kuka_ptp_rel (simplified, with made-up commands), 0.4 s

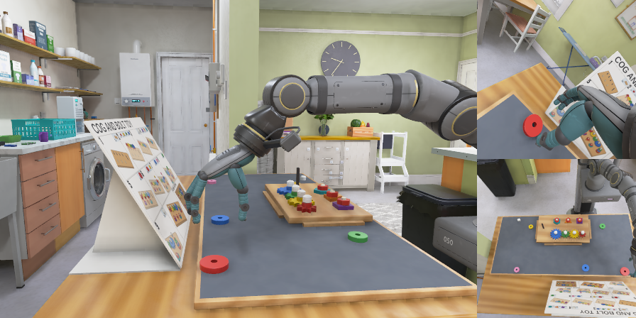R joints -20 62 -30 34 24 51 4, 712 112 103, 0 -1 -100, 100 0 0, 60, tips 13 3 105, 18 76 106, 3 75 105. Torso joints 532. Base. Camera 733 604 265, -10 -98 -14, -99 10 1

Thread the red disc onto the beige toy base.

PTP_REL {A1 0.03, A2 0.32, A3 -0.06, A4 -0.53, A5 -0.05, A6 0.21, A7 0.22}
GRIP(60.8)
SET_base({forward 6.6, left 9.0, turn_left 0.01})
